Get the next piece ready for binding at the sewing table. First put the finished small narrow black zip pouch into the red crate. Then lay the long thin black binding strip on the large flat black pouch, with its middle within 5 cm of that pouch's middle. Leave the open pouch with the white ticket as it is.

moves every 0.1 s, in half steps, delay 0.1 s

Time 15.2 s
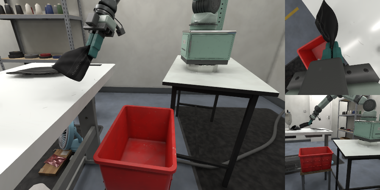C524 R460520374472584455414498551008e525425447

R591512509511500496500
R578530507511500496500
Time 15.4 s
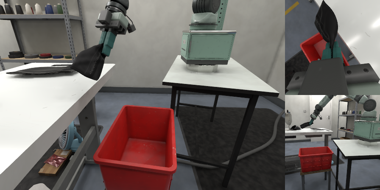C524 R470519375474587458413498550008e531418446

R564548506511500496500
R546570505508500496500
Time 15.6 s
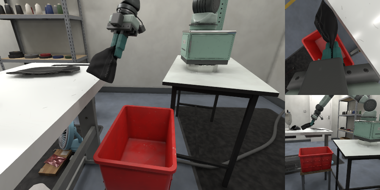C524 R479522376475589461413497550008e535416443

R536590505507500498500
R525602504507500498500
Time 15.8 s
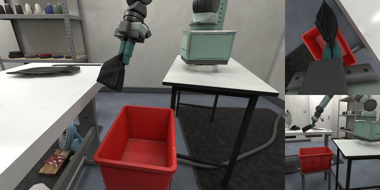C524 R485532377476590465413497550008e536421438

R522608501507498498500
R519608502504498498500
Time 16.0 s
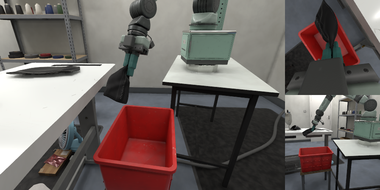C524 R487541377477591467413496550008e536424436

R520610503504500498500
R518606503506500499500
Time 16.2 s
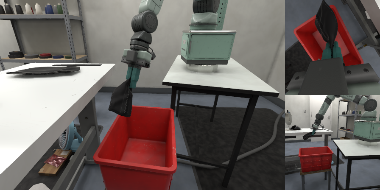C524 R490552377478592468413496549008e534432433

R520608503507500498500
R520608503507500498500
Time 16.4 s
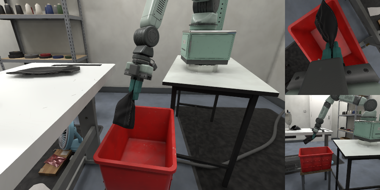C524 R491564378479593470413496549008e533441429

R520610503
R518610503504500498500
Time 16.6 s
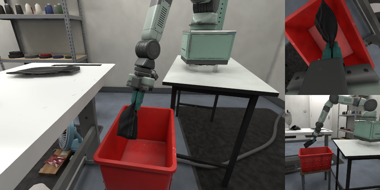C524 R494576378480594473413495549008e533451426

R516608502504500498500
R516608502504500498500
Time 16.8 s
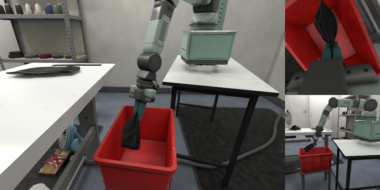C524 R496591378481595475413495549008e534467424

R512606501503500500500
R507604500
